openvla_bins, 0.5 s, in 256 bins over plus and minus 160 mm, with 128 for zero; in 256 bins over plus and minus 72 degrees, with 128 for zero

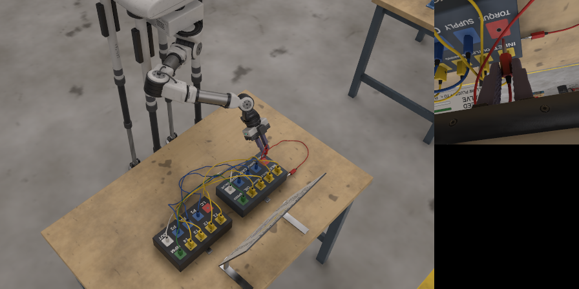R 201 16 1948, 40 84 37, 71 -54 45, 16. Base. Camera 1649, 1 -64 -77

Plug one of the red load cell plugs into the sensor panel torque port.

128 129 129 128 128 128 0 128 128 128
